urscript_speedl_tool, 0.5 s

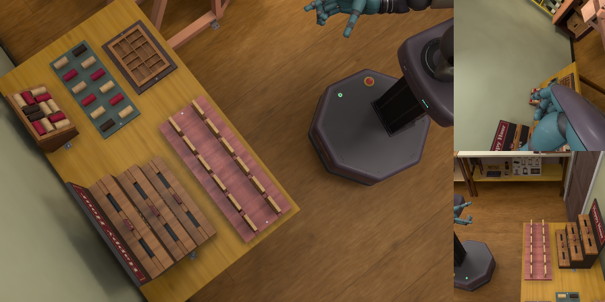R 238 993 515, -69 -6 -72, -71 23 66, 81, tips 15 -12 123, 17 106 124, 4 62 110, -12 63 114, -26 78 109. Base. Camera 1465, 0 98 20, 100 0 0

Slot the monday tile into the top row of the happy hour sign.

speedl(in_tool([0.000, 0.000, 0.000, 0.00, 0.00, 0.00]), a=5)
rq_move(64)
set_thumb([0.000, 0.000, 0.000])
set_index([0.000, 0.000, 0.000])
set_middle([0.000, -0.004, -0.026])
set_ring([0.002, -0.003, -0.039])
set_little([0.001, -0.021, -0.077])
set_base([0.000, 0.000, 0.000])
